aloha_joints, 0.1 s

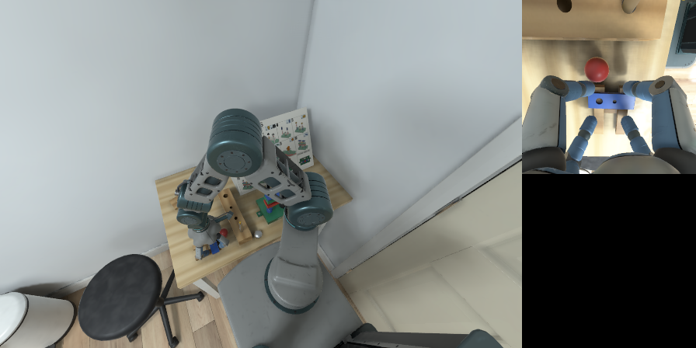R joints 40 -103 32 124 0 25 -72, 329 173 35, 0 -1 -100, -70 71 0, 64, tips 0 -41 157, 41 0 157, 0 41 157, -41 0 158. Torso joints 588. Base. Head -28 52. Camera 7 128 794, 54 -29 -79, -47 -88 0
[0.703, -1.805, 0.555, 2.170, 0.001, 0.428, -1.248, 0.40, 0.000, -0.041, 0.157, 0.041, 0.000, 0.157, 0.000, 0.041, 0.157, -0.041, 0.000, 0.158, 0.588, 0.000, 0.000, 0.000, -0.488, 0.906]

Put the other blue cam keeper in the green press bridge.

[0.702, -1.803, 0.569, 2.170, 0.001, 0.413, -1.248, 0.40, 0.000, -0.042, 0.157, 0.042, 0.000, 0.157, 0.000, 0.041, 0.157, -0.041, 0.000, 0.158, 0.588, 0.000, 0.000, 0.000, -0.486, 0.907]
